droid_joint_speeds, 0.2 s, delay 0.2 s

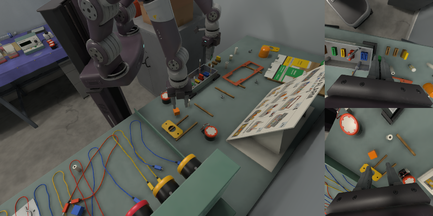R joints 21 20 23 121 -1 16 64, 339 -297 100, 0 0 -100, 100 10 0, 40. L joints -15 43 17 78 0 41 -32, 516 65 94, 1 0 -100, 74 68 1, 7. Torso joints 761. Base. Camera 351 -757 618, -13 64 -75, 99 4 -13

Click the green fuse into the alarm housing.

[0.00, 0.01, 0.00, -0.01, 0.00, 0.01, 0.00, 0.57, -0.47, -0.22, 0.06, 0.22, 0.00, -0.06, 0.47, 1.00, -0.001, 0.000, 0.000, 0.00]
